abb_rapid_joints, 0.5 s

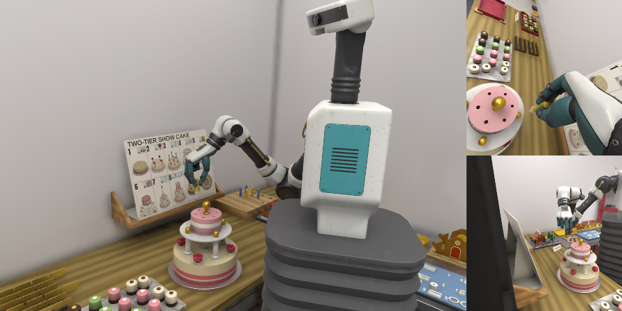R joints 16 35 131 54 -98 3, 438 -262 298, 0 6 -100, 86 51 3, 3, tips 15 36 124, 23 55 125, 6 54 125, -11 43 56, -22 42 51. Torso joints 445. Base. Camera 69 837 691, 21 -95 -25, -97 -23 4
MoveAbsJ [16.3,35.0,130.8,53.6,-97.8,3.3], vmax, fine, tool0;
g_MoveTo 2.8;
Set_thumb [15.1,36.5,124.0];
Set_index [23.4,54.6,125.2];
Set_middle [5.8,53.9,125.1];
Set_ring [-10.5,42.7,55.9];
Set_little [-22.1,42.1,50.8];
Set_torso [445.2];
Set_base [0.0,0.0,0.0];

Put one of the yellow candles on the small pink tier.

MoveAbsJ [19.5,24.2,136.2,60.3,-107.2,-10.1], vmax, fine, tool0;
g_MoveTo 0.0;
Set_thumb [15.1,46.2,121.1];
Set_index [22.4,49.2,123.6];
Set_middle [5.4,48.9,123.1];
Set_ring [-10.1,42.1,56.3];
Set_little [-21.7,42.2,50.9];
Set_base [0.1,0.1,0.0];
